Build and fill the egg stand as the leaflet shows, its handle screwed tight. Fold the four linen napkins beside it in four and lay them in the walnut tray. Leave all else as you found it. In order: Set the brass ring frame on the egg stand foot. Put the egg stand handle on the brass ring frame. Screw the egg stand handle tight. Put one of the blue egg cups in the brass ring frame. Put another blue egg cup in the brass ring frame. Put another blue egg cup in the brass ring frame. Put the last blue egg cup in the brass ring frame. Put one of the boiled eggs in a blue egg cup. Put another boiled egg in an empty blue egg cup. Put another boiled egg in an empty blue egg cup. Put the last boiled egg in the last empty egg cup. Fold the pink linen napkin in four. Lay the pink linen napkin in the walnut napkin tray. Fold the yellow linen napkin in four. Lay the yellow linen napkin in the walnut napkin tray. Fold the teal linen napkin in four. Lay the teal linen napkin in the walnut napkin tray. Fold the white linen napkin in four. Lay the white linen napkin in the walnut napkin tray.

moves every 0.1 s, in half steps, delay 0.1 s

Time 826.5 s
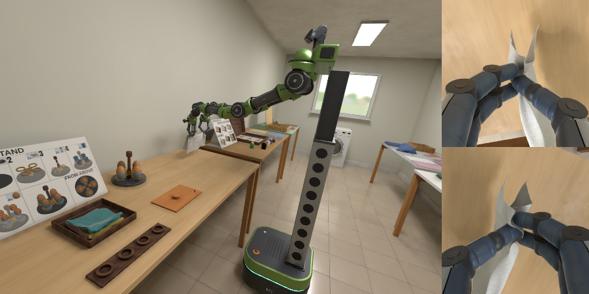C515 R477592691499600500600501495000t500495641i512506644m488508645e578527665 L456592646501600499432501574000t500505645i512495647m488497647e541529586

R516500494 L514500493
R520500492500498500500 L520500492502502501500
R527502489 L527502489502504501500
R532502488500496500500 L531500487
R540504484501496498500 L538502482500504500500
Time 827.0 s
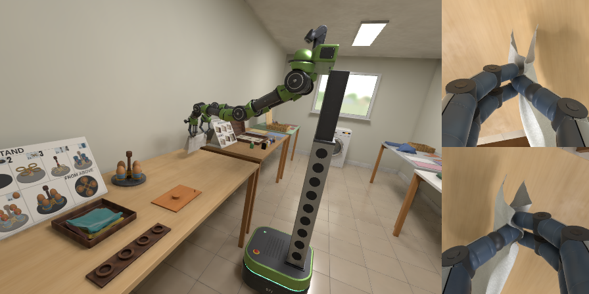C515 R480593690499600500600501496000t500495641i512506644m488508645e581532664 L459593644500600500433500575000t500505645i512495647m488497647e543534584

R545504480501494498500 L544504481498504499500
R551506479500494500500 L551506479498506499500
R553508478500494500500 L552508477500506500500
R553510478500494500500 L554508476500506500500
R554510476500494500500 L554510476500506500500
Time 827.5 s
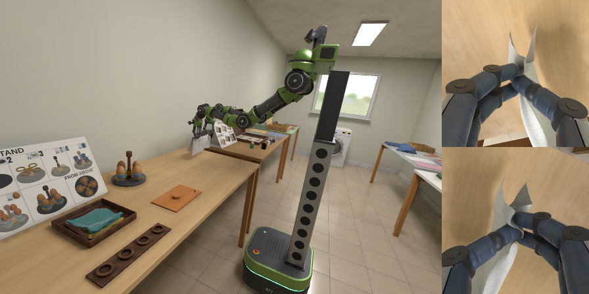C515 R490594686499600500600501500000t500495641i512506644m488508645e590543661 L468594640500600500436500577000t500505645i512495647m488497647e551544580

R554510476500494500500 L554510476498506499500
R554510476500494500500 L553510475500506500500
R554510476 L553510475500506500500
R553512475501494498500 L552510477500506500500
R553512475 L554510476500506500500
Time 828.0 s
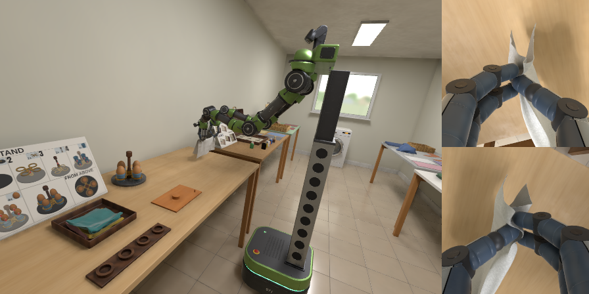C515 R500597681499600500600501504000t500495641i512506644m488508645e600554658 L479597635500600500440500580000t500505645i512495647m488497647e560554574

R552512477500496500500 L554510476
R554510476499496502500 L554512476502504501500
R554510476501496503500 L553512475501504503500
R554512476502496501500 L552512477501506503500
R553512475502496501500 L553510475
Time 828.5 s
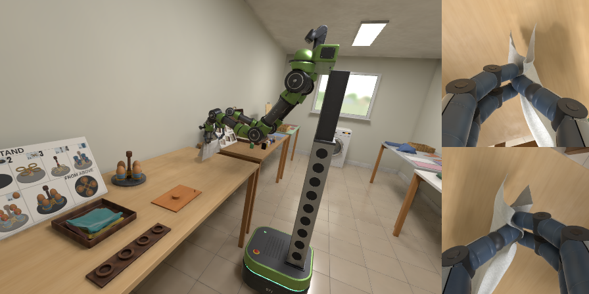C515 R511599676498600501600502507000t500495641i512506644m488508645e611561654 L490599630499600501442499582000t500505645i512495647m488497647e570562568

R553514475502496501500 L552510477502504501500
R553514475501496503500 L553512475502504501500
R553514475501496503500 L553514475501504503500
R552514477 L553516475499506502500
R552516477502496501500 L552518477501506503500
